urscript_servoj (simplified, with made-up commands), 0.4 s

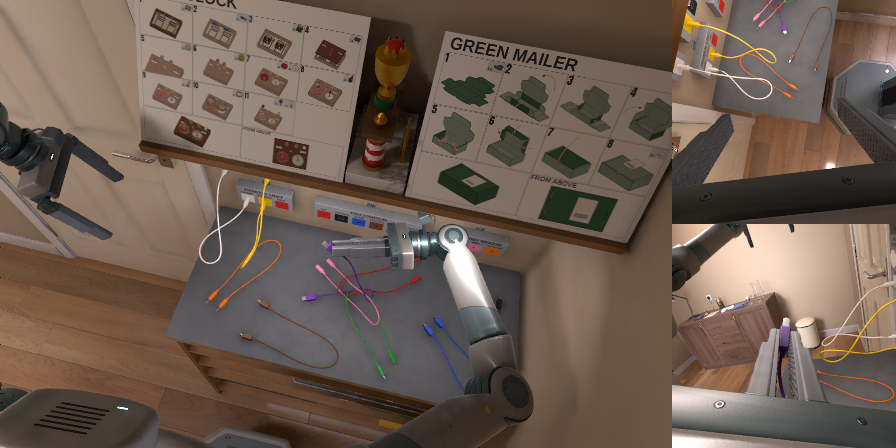R joints 60 50 -60 81 154 -78 -60, 593 -184 341, -24 97 -10, 88 17 -45, 12. L joints 129 64 -102 114 124 -80 -22, 504 270 489, 12 -41 -90, -96 -29 0, 128. Torso joints 765. Base. Camera 81 -250 1285, 52 8 -85, 21 -98 4
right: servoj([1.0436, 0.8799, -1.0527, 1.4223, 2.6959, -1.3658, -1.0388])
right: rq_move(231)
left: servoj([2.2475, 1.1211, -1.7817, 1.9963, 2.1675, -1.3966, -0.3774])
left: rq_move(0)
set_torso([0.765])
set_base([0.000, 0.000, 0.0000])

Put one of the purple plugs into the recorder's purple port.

right: servoj([0.7645, 0.8948, -0.7148, 1.6394, 2.8093, -1.1539, -0.8334])
right: rq_move(255)
left: servoj([2.2468, 1.1212, -1.7823, 1.9972, 2.1663, -1.3957, -0.3772])
set_base([0.000, 0.000, -0.0002])
